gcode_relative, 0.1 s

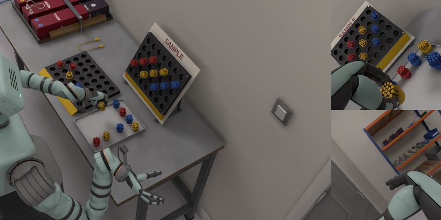R 387 -423 1234, 89 -45 -8, -46 -89 0, 81, tips 13 -10 103, 18 89 104, 3 90 105. L 486 214 898, 23 1 -97, -97 0 -23, 22, tips 12 -21 104, 21 -55 106, 5 -56 105. Base. Camera -73 -952 2491, 40 49 -78, 85 -52 11

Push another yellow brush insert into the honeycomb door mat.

T2 G91 G1 X-0.3 Y-11.8 Z-8.5 A-0.4 B2.7 C-2.1 S7.1
